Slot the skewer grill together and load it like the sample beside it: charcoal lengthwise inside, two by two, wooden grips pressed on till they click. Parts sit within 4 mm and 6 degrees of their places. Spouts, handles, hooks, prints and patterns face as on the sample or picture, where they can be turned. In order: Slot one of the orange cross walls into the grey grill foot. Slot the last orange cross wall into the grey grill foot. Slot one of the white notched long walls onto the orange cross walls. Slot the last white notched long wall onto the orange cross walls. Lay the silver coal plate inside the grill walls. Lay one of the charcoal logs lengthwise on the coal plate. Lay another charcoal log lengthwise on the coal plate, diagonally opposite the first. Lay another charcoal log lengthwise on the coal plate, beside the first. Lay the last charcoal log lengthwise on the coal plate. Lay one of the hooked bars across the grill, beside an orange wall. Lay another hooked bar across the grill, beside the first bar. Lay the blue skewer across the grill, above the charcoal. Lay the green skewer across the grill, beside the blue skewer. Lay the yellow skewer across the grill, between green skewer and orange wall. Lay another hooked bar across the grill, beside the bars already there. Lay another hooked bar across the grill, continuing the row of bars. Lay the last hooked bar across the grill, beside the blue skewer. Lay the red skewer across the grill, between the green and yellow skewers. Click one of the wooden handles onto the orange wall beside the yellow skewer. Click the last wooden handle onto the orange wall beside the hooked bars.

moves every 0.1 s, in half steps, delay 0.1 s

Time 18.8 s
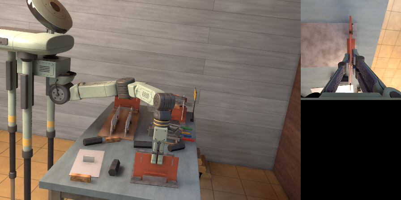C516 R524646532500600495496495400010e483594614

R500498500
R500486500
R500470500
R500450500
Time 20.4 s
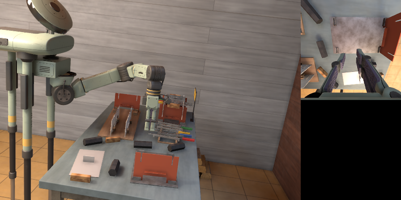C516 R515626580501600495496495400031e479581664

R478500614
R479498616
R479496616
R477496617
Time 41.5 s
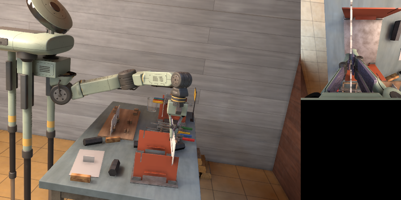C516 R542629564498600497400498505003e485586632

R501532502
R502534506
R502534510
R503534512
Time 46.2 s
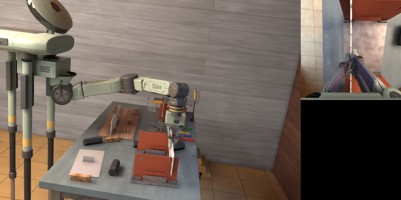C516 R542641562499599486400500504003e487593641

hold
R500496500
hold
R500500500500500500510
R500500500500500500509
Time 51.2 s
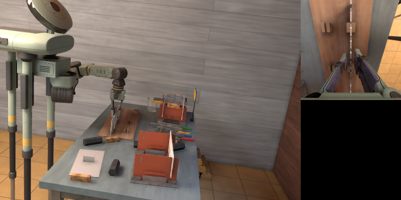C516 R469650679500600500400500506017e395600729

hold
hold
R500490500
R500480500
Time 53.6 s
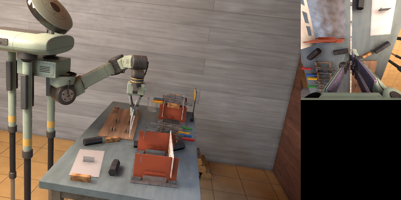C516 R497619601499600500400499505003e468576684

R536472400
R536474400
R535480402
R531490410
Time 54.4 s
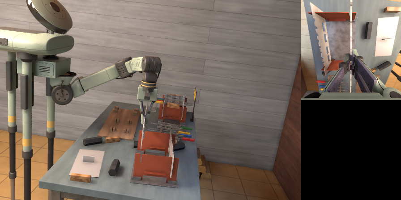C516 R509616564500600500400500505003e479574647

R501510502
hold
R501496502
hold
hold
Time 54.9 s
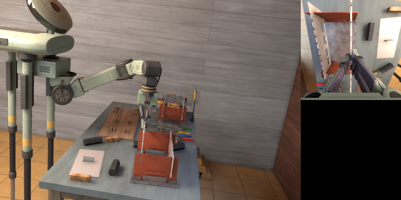C516 R509620563500600500400500505003e480575647

hold
R500510500
R500522500498500501500
R500528500
R498528501
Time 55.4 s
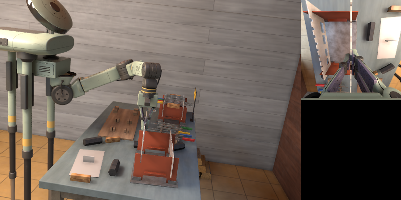C516 R510622563500600500400500505003e481577648

R498530501
R500534500
R500532500
R500526500
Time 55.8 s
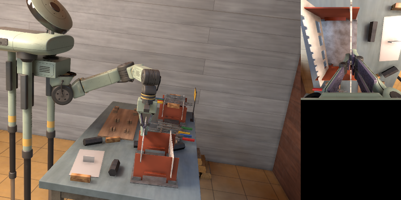C516 R510629563500600499400500505003e482580649

R498518501
R498516501
R500510500501500502500
hold
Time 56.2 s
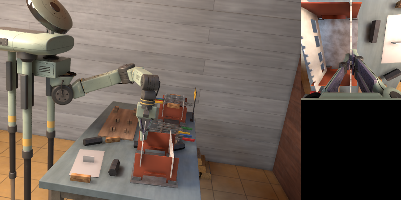C516 R509635563500600499400500504003e483582650

hold
hold
hold
hold
R498512501
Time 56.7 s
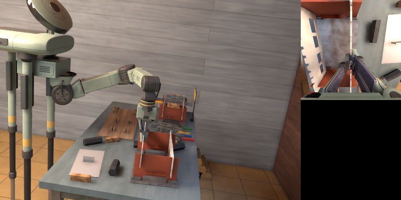C516 R510636563499600499400499504003e483583649

R498528501
R500534500
R500526500
R498514501
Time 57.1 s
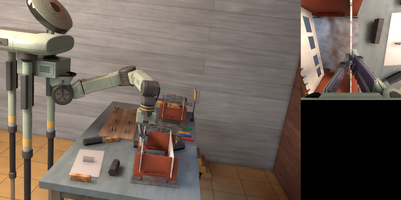C516 R510642563499600499400499505003e484585650

hold
hold
R500500500500500500510
R500500500500500500509
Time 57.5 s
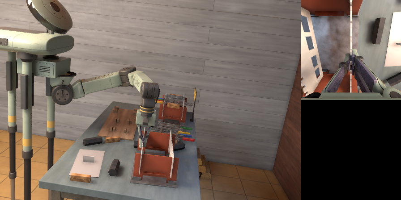C516 R509643563499600499400499504003e484586650

hold
hold
R500498500
R500488500
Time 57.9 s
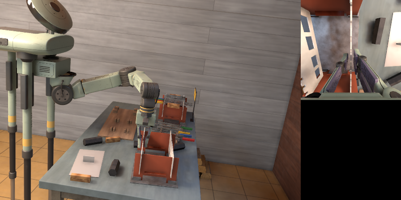C516 R509643563499600499400499504015e484586650

R500474500
R500456500
R494444500500504500500
R467452498500518500500
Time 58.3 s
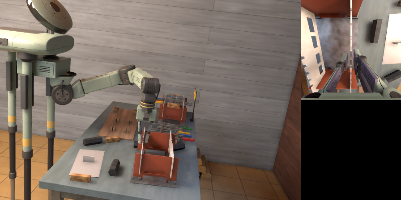C516 R509636563499600499400499505015e483583650

R437466497500536500517
R415492497500556500500
R409514497502566499500
R406528496500572500500
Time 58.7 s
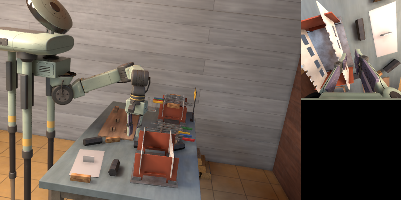C516 R496631563500600499406500534025e482580651

R403530495501572502500
R406530496501572502500
R406530496501572502500
R406530496500572500500
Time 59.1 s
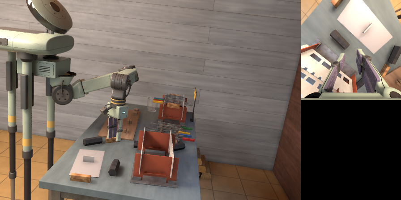C516 R476637562500600500436500577032e483584652

R409532497500570500500
R415536497501566502500
R424542498501560502500
R445546498501540502500
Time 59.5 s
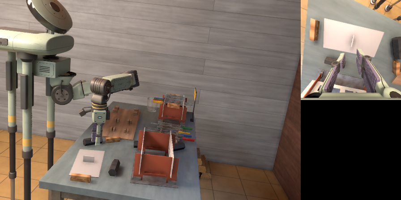C516 R457644561500600500482500598032e486590647

R465546499501522502500
R485538500
R496526500498502501500
R500514500
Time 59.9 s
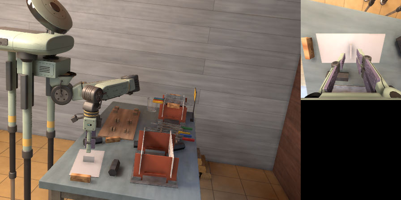C516 R450653561500600501497499600032e487594643

hold
hold
hold
R500512500500500500491
R500526500
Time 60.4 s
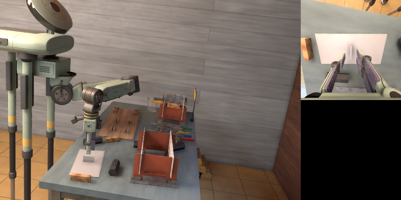C516 R450654561500600500497500600032e487595644

R500538500
R500544500
R499538498
R500526500500500500477
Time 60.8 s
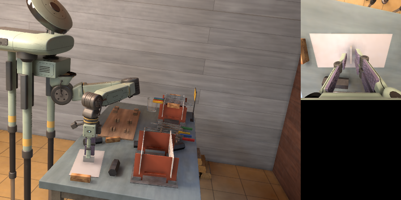C516 R450661561500600500497500600023e488599643

R500514500
R500506500
hold
hold
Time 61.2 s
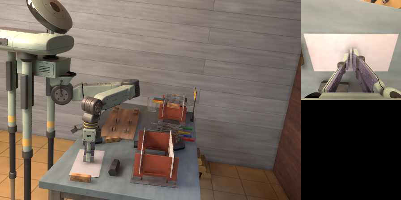C516 R450665561500600500497500600006e488600643

R500482500
R502460499
R511428500500502500500
R522402500
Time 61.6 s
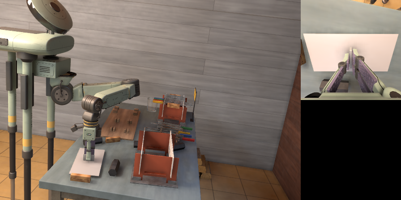C516 R451662561500600500497500600006e488599643

R537396501500502500500
R549400500
R565416500500502500500
R578426501499502498500
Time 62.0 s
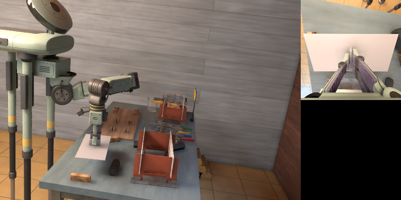C516 R458642561499600500499500600006e486591646

R589438503499502498500
R595448501499502498500
R600460501
R604468502499502498500
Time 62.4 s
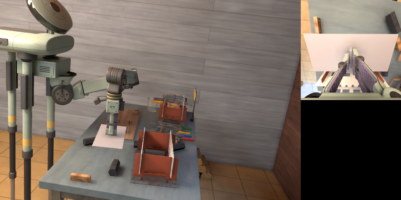C516 R476629561499600500501500600006e485588649

R604476502
R604478502499502498500
R607478503
R607478503499502498500
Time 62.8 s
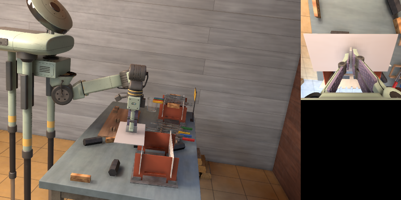C516 R498624562499600500502500600006e485588648

R602484503
R593492502501502497500
R571510500
R547528499
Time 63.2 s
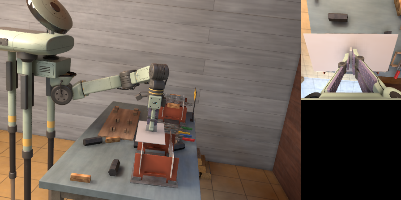C516 R519622563499600500504500600006e486588642

R523530499
R506522500
R499508498
hold
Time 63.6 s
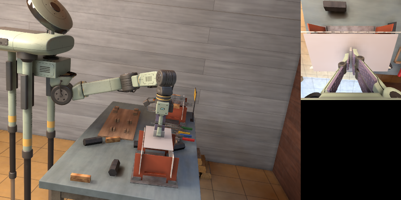C516 R526628563500600500504500600006e486591640

hold
hold
R498504501
R498512501
R498518501
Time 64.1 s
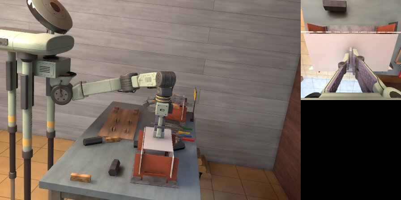C516 R526629562500600500504500600006e487592640

R498518501
R498516501
R500514500
hold
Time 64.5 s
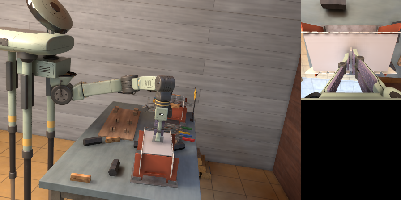C516 R526634562500600500504500600006e487594641

hold
hold
R498494501
hold
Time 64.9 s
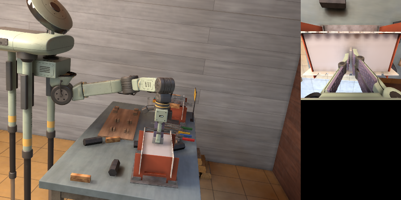C516 R526635562500600500504500600006e487595642

R500504500
R500516500
R501532502
R501544502
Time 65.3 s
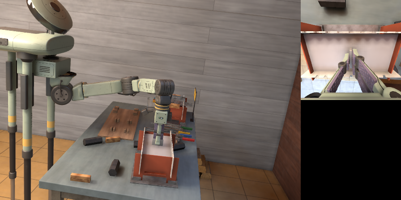C516 R526639562500600500504500600006e488596642

R498550501
R498548501
R500538500
R500522500
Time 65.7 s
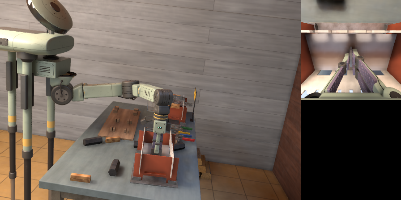C516 R526650563500600500504500600006e489601644

R500510500
hold
hold
R498484501
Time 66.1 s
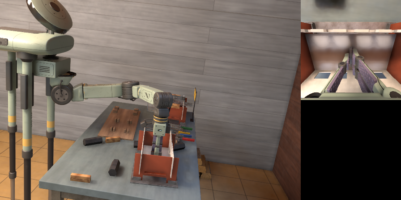C516 R526652563500600500504500600006e489603644

R498460501
R499426498
R499408498
R497412499
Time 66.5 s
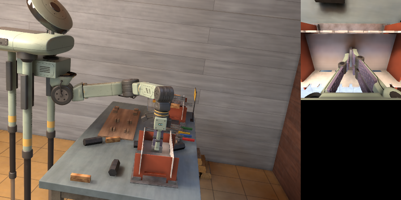C516 R526642563500600500504500600006e488599643

R498428501
R500448500
R500464500
hold
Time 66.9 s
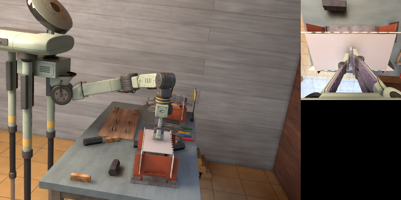C516 R526629562500600500504500600006e487592641

R498492501
hold
hold
R500502500
R500510500
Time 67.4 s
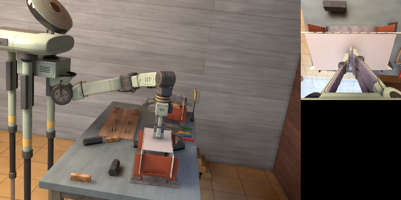C516 R525629562500600500504500600006e486591640

R501514502
R499514503
R498512501
R498508501
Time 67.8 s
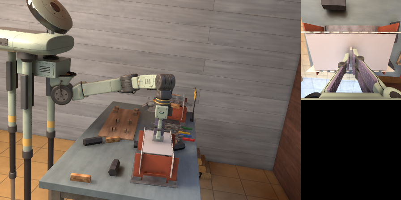C516 R526632563500600500504500600006e487593641

R500502500
hold
hold
hold
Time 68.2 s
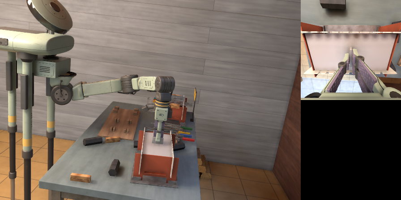C516 R526634563500600500504500600006e487594642

hold
R498510501
R498526501
R500542500
R500546500
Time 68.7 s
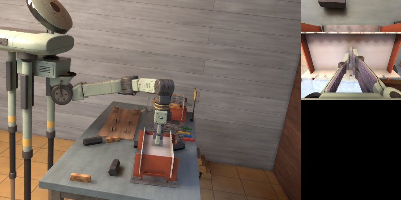C516 R526639563500600500504500600006e487595642

R500548500
R500546500
R500532500
R499520503
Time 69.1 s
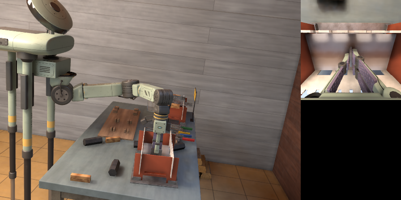C516 R526650562500600500504500600006e488601644

R498506501
hold
R500496500
hold
R500500500500500500512
